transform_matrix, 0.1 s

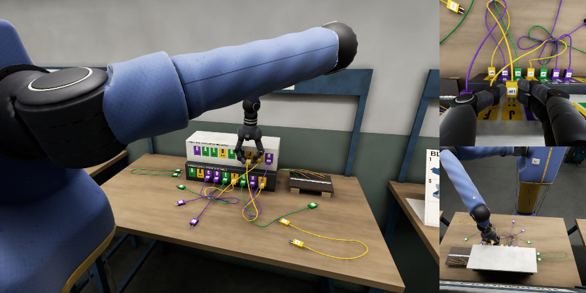R 814 -385 171, 5 3 -100, 2 100 3, 19, tips 0 -23 176, 15 18 178, -15 19 178. Base. Camera -222 -562 667, 88 27 -38, 29 -96 -2
matrix: -0.999 0.023 0.049 0.814 0.024 0.999 0.031 -0.385 -0.049 0.032 -0.998 0.171; gripper: 0.019; thumb: 0.000 -0.023 0.176; index: 0.015 0.018 0.178; middle: -0.015 0.019 0.178
base: 0.000 0.000 0.000

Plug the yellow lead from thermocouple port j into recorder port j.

matrix: -0.999 0.023 0.049 0.816 0.025 0.999 0.031 -0.385 -0.049 0.032 -0.998 0.171; gripper: 0.004; thumb: 0.000 -0.003 0.169; index: 0.015 0.003 0.172; middle: -0.015 0.005 0.173
